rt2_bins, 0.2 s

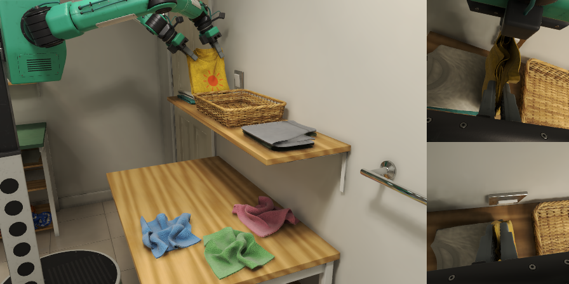R 774 -261 555, 42 -20 -88, -13 -98 16, 8. L 649 -242 551, 70 -20 -69, -11 -98 17, 8. Base. Camera -146 -1659 679, 51 81 -30, 84 -54 -2

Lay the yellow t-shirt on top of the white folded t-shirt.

0 129 139 123 116 129 128 240 129 140 123 116 131 128 239 128 128 128
